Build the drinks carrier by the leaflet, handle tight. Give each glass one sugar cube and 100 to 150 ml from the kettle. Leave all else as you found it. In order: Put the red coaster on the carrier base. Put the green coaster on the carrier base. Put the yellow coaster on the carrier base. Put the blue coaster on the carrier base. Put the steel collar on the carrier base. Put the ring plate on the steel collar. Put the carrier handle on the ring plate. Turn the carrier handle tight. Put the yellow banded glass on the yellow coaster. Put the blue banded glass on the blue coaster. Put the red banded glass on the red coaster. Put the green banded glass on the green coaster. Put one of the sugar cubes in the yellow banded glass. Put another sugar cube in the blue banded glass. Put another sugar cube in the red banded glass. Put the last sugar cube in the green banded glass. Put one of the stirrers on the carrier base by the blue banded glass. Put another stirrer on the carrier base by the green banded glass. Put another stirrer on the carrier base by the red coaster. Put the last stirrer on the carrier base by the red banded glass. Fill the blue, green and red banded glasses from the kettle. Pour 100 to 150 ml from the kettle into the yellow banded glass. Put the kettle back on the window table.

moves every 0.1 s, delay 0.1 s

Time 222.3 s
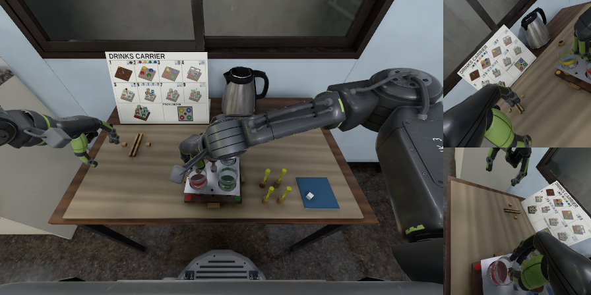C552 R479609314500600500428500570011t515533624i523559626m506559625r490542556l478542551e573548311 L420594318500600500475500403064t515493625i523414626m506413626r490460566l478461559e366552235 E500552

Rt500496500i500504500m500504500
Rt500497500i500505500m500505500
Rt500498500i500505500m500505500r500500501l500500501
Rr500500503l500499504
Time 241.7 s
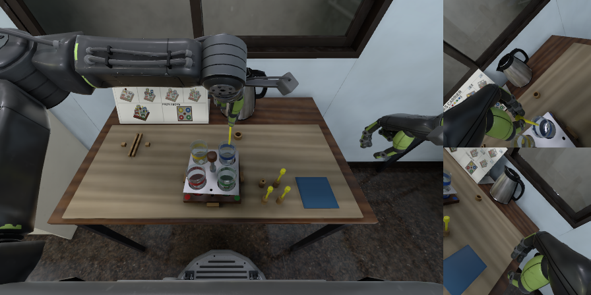C552 R598593320500600500472500596021t515529624i524565625m506565625r490540566l479539559e632555227 L504581337497600501487500401005t515464624i523446625m507441626r490459559l479459553e425534307 E500552

L475509514501492501500
L484516509500494501500
L491521504500497501500e498508501
L496524501e499508501
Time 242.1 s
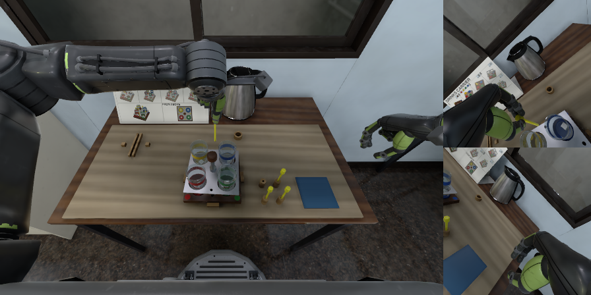C552 R599593320500600500472500596021t515529624i524565625m506565625r490540566l479539559e633555227 L494587343496600500499500400005t515464624i523446625m507441626r490459559l479459553e419537306 E500552

L498525499
L499521499
L499516500
L499512499
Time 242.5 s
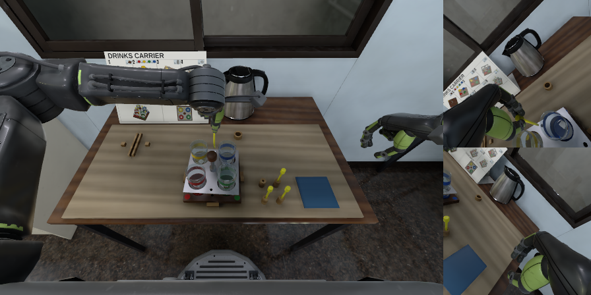C552 R598593320500600500473500596021t515529624i524565625m506565625r490540566l479539559e632555227 L494597343495600501498501400005t515464624i523446625m507441626r490459559l479459553e418541307 E500552

L499507499
hold
hold
L500499499
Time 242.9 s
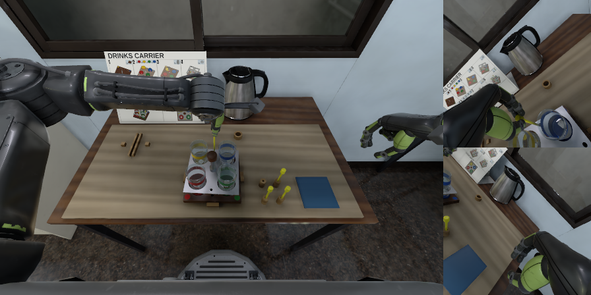C552 R598593320500600500472500596021t515529624i524565625m506565625r490540566l479539559e632555227 L494600343495600501499501400005t515464624i523446625m507441626r490459559l479459553e418543307 E500552

hold
L499499499
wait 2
L499500500500499500500
L499502500
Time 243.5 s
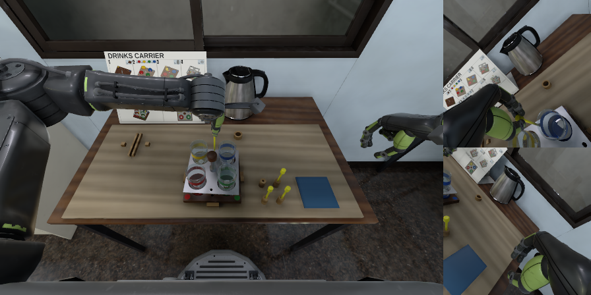C552 R598593320500600500472500596021t515529624i524565625m506565625r490540566l479539559e632555227 L494600343495600501499501400005t515464624i523446625m507441626r490459559l479459553e419543307 E500552

L500503500499500501500
L500504500
L499505500
L499505500
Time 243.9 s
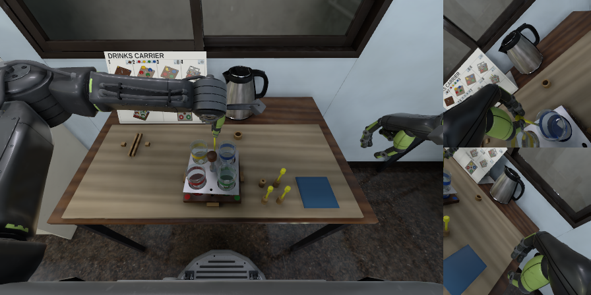C552 R598593320500600500472500596021t515529624i524565625m506565625r490540566l479539559e632555227 L494602343494600500499500400005t515464624i523446625m507441626r490459559l479459553e420544308 E500552

L499504499
L499503499
hold
L499499499
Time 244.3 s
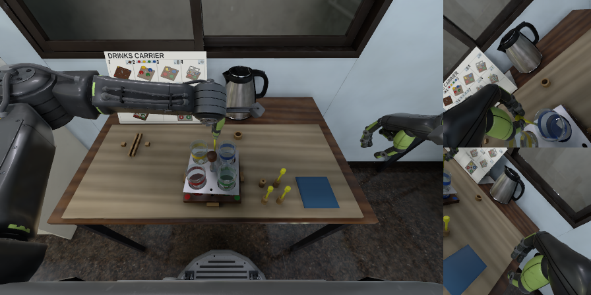C552 R598593320500600500472500596021t515529624i524565625m506565625r490540566l479539559e632555227 L494604343494600500499500400005t515464624i523446625m507441626r490459559l479459553e420545308 E500552

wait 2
L499501499
L499505499
L498510499
L498513499
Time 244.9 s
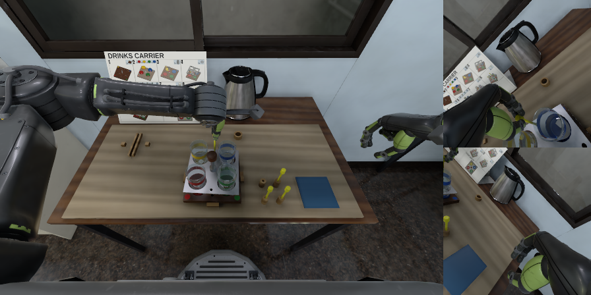C552 R598593320500600500472500596021t515529624i524565625m506565625r490540566l479539559e632555227 L494606343494600500499500400005t515464624i523446625m507441626r490459559l479459553e420546308 E500552

L498514499
L498513499e503506501
L499510499e503504501
Re500502500 L499507499e502503501
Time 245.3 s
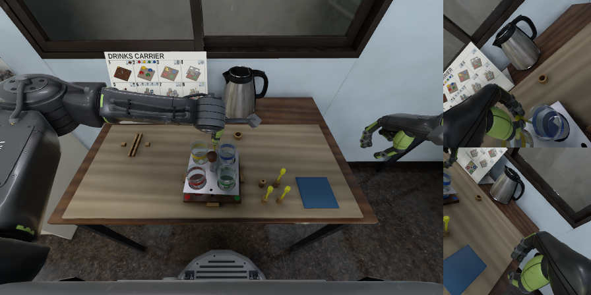C552 R598593320500600500472500596021t515529624i524565625m506565625r490540566l479539559e632555227 L494612343494600500499500400005t515464624i523446625m507441626r490459559l479459553e420550308 E500552

L499505499
L499502499
hold
hold
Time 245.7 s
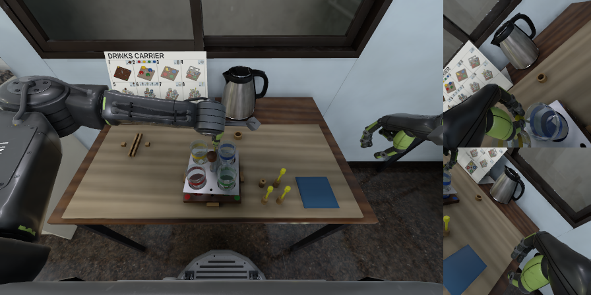C552 R598593320500600500472500596021t515529624i524565625m506565625r490540566l479539559e632555227 L494614343494600500499500400005t515464624i523446625m507441626r490459559l479459553e420551308 E500552

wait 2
Lt500497499m500503499
Lt500501500i500500501m500501500
Lt500502500i500498500m500498500
Lt500504500i500495500m500495500
Lt500505500i500491500m500494500r500500502l500500502
Lt500503500m500497500r500501504l500500503
Lr500501504l500500503
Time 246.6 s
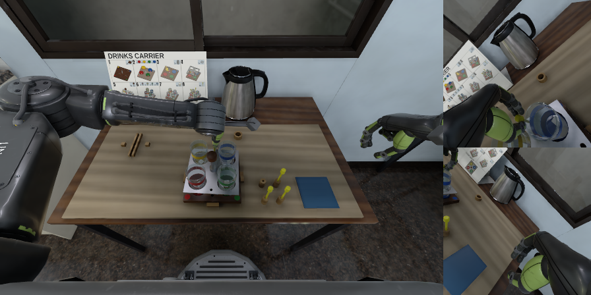C552 R598593320500600500472500596021t515529624i524565625m506565625r490540566l479539559e632555227 L494614343494600500499500400014t515469624i523442625m507437626r490459559l478459554e420551308 E500552

Lr500501504
L499497500l500500502
L499493500r500500502
L499487499r500500502
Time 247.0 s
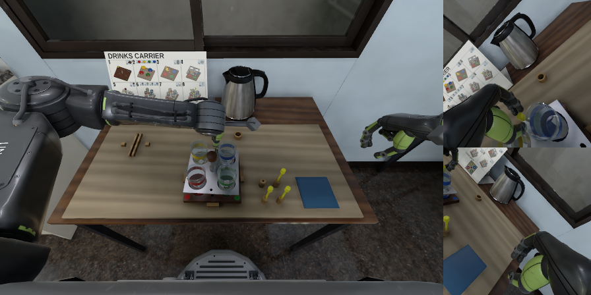C552 R598593320500600500472500596021t515529624i524565625m506565625r490540566l479539559e632555227 L494614343494600500499500400019t515470624i523437625m507436626r490460564l478459557e420551308 E500552

L499481498l501501502
L502476496500502500500
L506474492500504500500l500501501
L512479486500507499500t500504500i501496500m500497499
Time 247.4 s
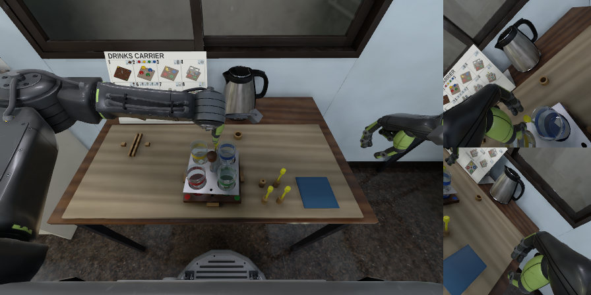C552 R598593320500600500472500596021t515529624i524565625m506565625r490540566l479539559e632555227 L494606343494600500498500400019t515470624i523437625m507436626r490460566l479460559e419547308 E500552

L518485480500510499500e507488501
L524492473499513499500
L530499467499517499500
L534504464499519499500
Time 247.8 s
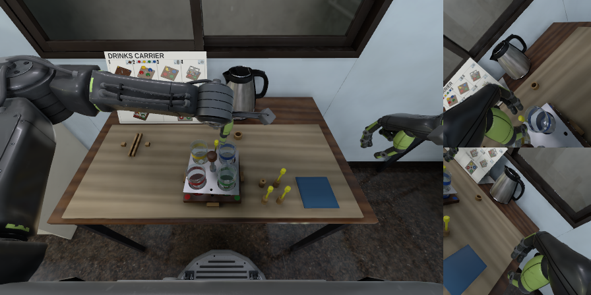C552 R599593320500600500472500596021t515529624i524565625m506565625r490540566l479539559e632555227 L502600335495600500484500401025t515474624i524433625m507433625r490460566l478461559e422542308 E500552

L534506463500519498500
L534506463500519498500
L534506463499519498500e525504504
L533507465499518498500e527505503
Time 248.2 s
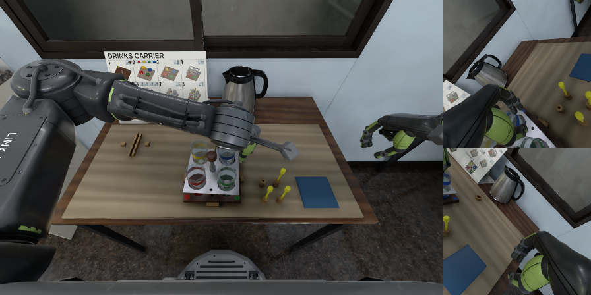C552 R598593320500600500472500596021t515529624i524565625m506565625r490540566l479539559e632555227 L518602319497600501456500410026t515474624i524433625m507433625r490460566l478461559e431545311 E500552

L529509468499516498500e525507502
L523509473499514499500
L517508480500510499500
L511507487500506499500
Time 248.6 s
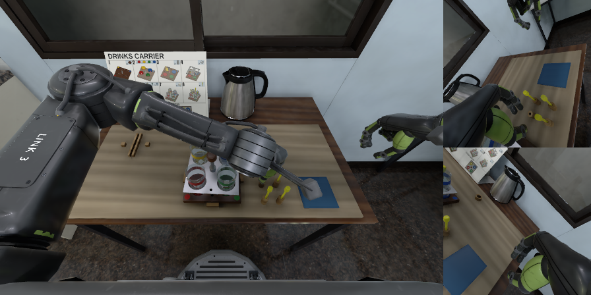C552 R598593320500600500472500596021t515529624i524565625m506565625r490540566l479539559e632555227 L531606305499600500435499424026t515474624i524433625m507433625r490460566l478461559e442548312 E500552

L505506493500503499500
L501504497
hold
hold
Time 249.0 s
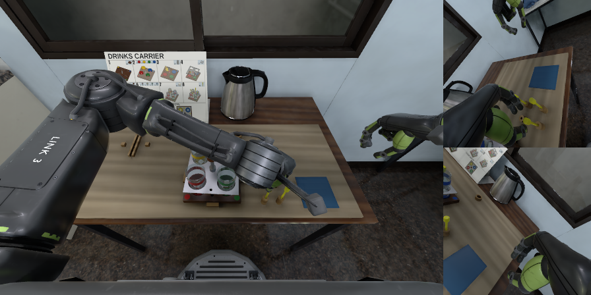C552 R598593320500600500472500596021t515529624i524565625m506565625r490540566l479539559e632555227 L534609302500600500431500428026t515474624i524433625m507433625r490460566l478461559e445550312 E500552

hold
L499501500
L499505500
L498510499
L498512499
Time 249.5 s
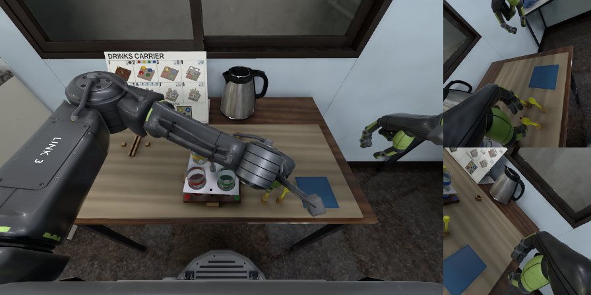C552 R598593320500600500472500596021t515529624i524565625m506565625r490540566l479539559e632555227 L534611302500600500431500428026t515474624i524433625m507433625r490460566l478461559e445551312 E500552

L499512499
L499511499
L499507499
L499503499
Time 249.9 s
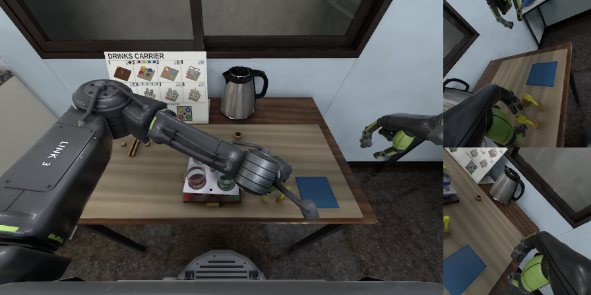C552 R598593320500600500472500596021t515529624i524565625m506565625r490540566l479539559e632555227 L534616302500600500431500428026t515474624i524433625m507433625r490460566l478461559e445555312 E500552

L499500500
hold
Lt500494500i500505500m500504500
L499499499
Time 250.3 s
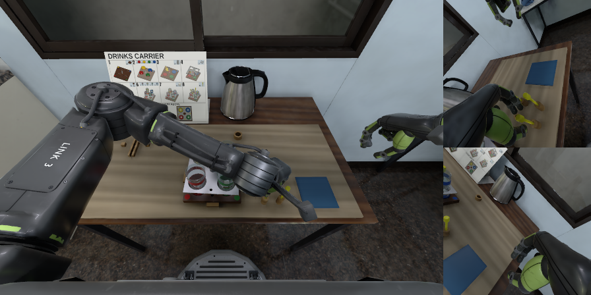C552 R598593320500600500472500596021t515529624i524565625m506565625r490540566l479539559e632555227 L534617302500600500431500428026t515474624i524433625m507433625r490460566l478461559e445556312 E500552

Lt500494500i500506500m500504500
Lt500495500i500506500m500504500
Lt500496500i500506500m500504500
Lt500496500i499506500m500504501
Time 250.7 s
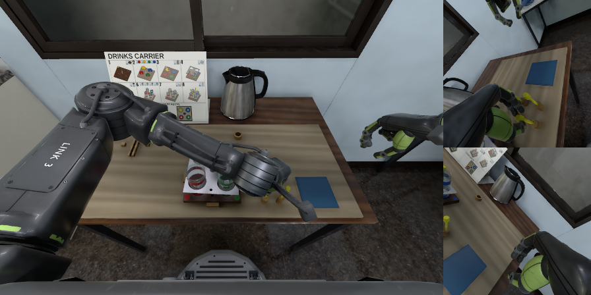C552 R598593320500600500472500596021t515529624i524565625m506565625r490540566l479539559e632555227 L534617302500600500431500428012t515466625i524441626m507439625r490460566l478461559e445556312 E500552

Lt500495500i499506500m500505500
Lt500500499i500506500m499500500
Lt500495499i500502499m499502499r500500499
Lt501490497i499503498m499504498r500500497l501500498
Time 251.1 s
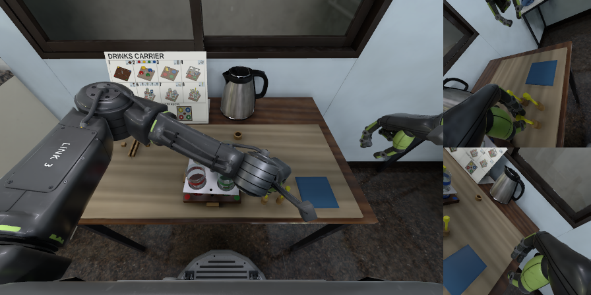C552 R598593320500600500472500596021t515529624i524565625m506565625r490540566l479539559e632555227 L534617302500600500431500428007t515466625i524446626m506441626r490460566l478461559e445556312 E500552

Lt501492498i499500499m500503499
Lt501493498i499502499m500505498r500500497l501500497
Lt500494498i499503499r500500497
Ll500500498
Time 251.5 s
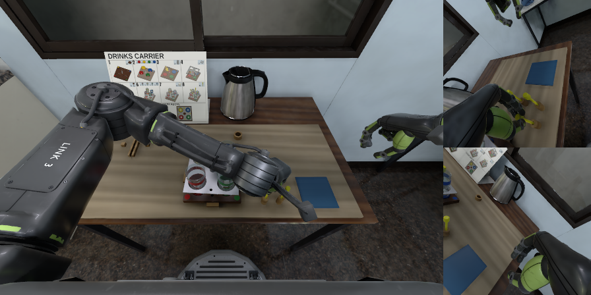C552 R598593320500600500472500596021t515529624i524565625m506565625r490540566l479539559e632555227 L534617302500600500431500428005t516463624i524446626m506441626r491460563l479461557e445556312 E500552

Lr500500497l500500498
R498499499
R494500499500498500500 L499496499
R489501499500495500500t500497500i500502500m500502500 L499492499r499499499l500499499
R481502498500490500500 L499485499
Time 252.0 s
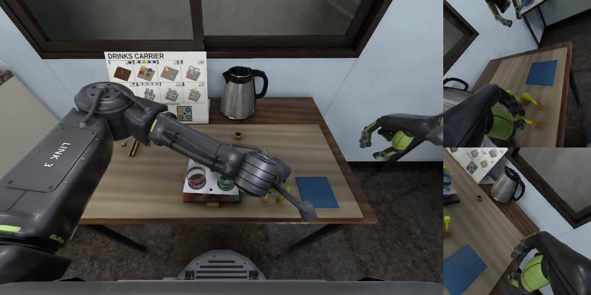C552 R597593320500600500471500596021t515529624i524565625m506565625r490540566l479539559e632555227 L534617302500600500431500428005t515464624i524446626m506441625r491460560l479461554e445555312 E500552

R472504498500485500500 L499479499500501500500e500485501
R463507498500479500500 L498473500500502500500t499493498r500498499l500499499e497480500
R456509498501475500500 L496471502500503500500e492480500
R452510497500474500500 L491474506500507500500
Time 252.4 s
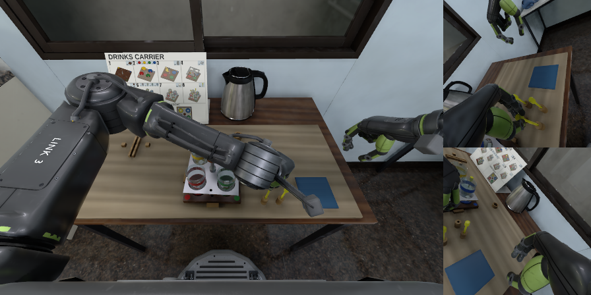C552 R586596320500600500451500587026t515526624i524567625m506567625r490540566l479539559e632554232 L534609302500600500430500429005t515464624i524446626m506441625r490459559l478459553e444550312 E500552

R451509497500474500500 L486478510500512500500
R450510498500473500500 L480485515501518501500
R451510498500473501500 L476490520501523501500
R455511497500475501500 L473494522501526500500t500492498
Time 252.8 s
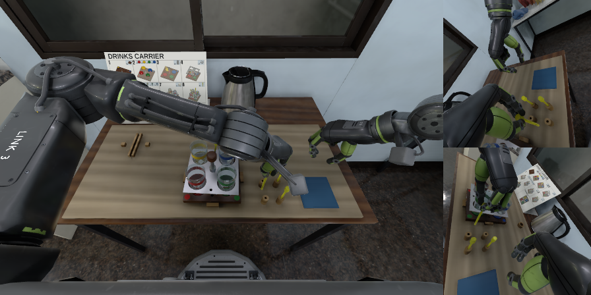C552 R565601318501600500420500560026t515526624i524567625m506567625r490540566l479539559e631550247 L528599307499600501418500443005t515464624i523446625m506441625r490458558l478459553e433544311 E500552

R460512497500478501500e489494537 L472496523501528500500i499504499m500505498r500500499l500500499
R469511498501483500500e489494531 L473499522501526501500t500491498m500506498r500499498
R478510498501489500500 L476501519502524501500t499491497
R488508498500494501500 L481502514502519500500l500499499
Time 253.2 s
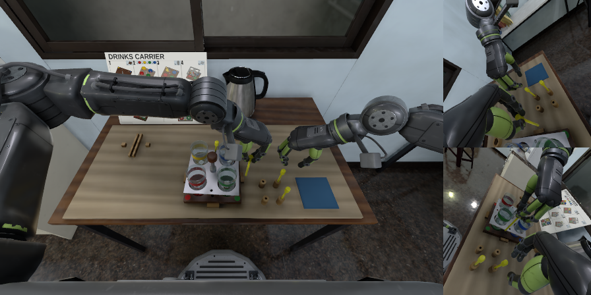C552 R548607317500600500405500531026t515526624i524567625m506567625r490540566l479539559e627548263 L517599317499600503402499478005t515463625i523446626m506441626r490458557l478459552e418545307 E500552

R495505498500497501500 L486502510501514500500
L492504506500508501500
L496503502
R499499500 L498501500500501500500
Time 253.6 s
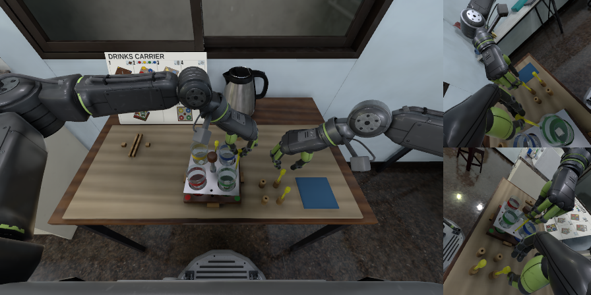C552 R545610317499600500403499524026t515526624i524567625m506567625r490540566l479539559e626549266 L511600322499600504400499500005t514463624i523447626m506441626r490457556l478458551e414549305 E500552

hold
hold
hold
R499501499 L498500498501500499500
R500505499 L497501498502500498500
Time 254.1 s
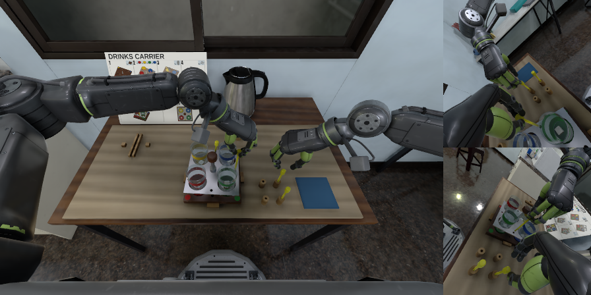C552 R545610317499600500403499525026t515526624i524567625m506567625r490540566l479539559e626549266 L511601323499600504400499501005t514463624i523447626m506441626r490457556l478458551e413550305 E500552

R500509499 L496502498502500497500
R500512499 L496503498502500496500
R499512499 L497505498
R499510499 L497506499
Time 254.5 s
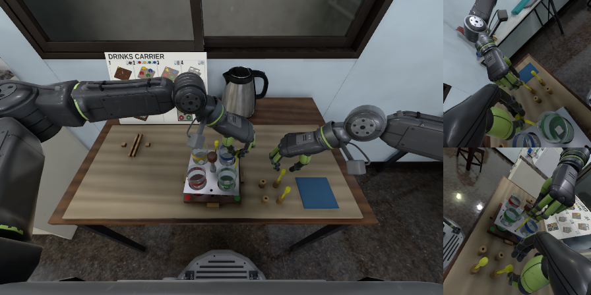C552 R545614317499600500403499525026t515526624i524567625m506567625r490540566l479539559e626550266 L510602322503600507400503501005t514463624i523447626m506441626r490457556l478458551e410552304 E500552

R500507499 L498505499
R500504499 L499503499
R499501499
hold
